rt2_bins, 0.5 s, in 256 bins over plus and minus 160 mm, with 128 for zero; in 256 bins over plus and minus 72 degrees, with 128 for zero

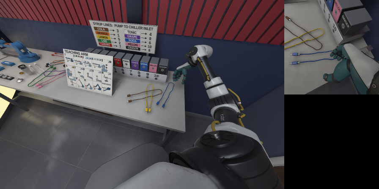R 434 -503 141, -37 28 -89, 93 7 -37, 61, tips 15 9 124, 21 84 125, 4 85 126, -12 84 122, -27 87 109. Base. Head -25 48. Camera 77 -39 600, 58 -28 -76, -42 -91 1

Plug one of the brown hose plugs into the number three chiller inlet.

0 129 127 127 128 128 128 92 128 128 128 128 128 128 128 128 128 128 128 128 128 128 128 158 162 111 128 128
